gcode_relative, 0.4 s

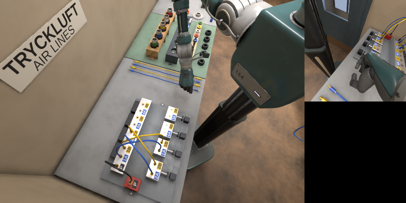R 64 -210 115, -35 13 -93, 55 83 -9, 7, tips 18 31 107, 18 63 108, 6 43 74, -10 41 66, -21 39 59. Base. Camera 476 132 821, -20 -43 -88, -92 40 2

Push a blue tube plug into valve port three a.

G91 G1 X-48.9 Y-37.4 Z-55.9 A0.4 B1.1 C-9.0 S6.7
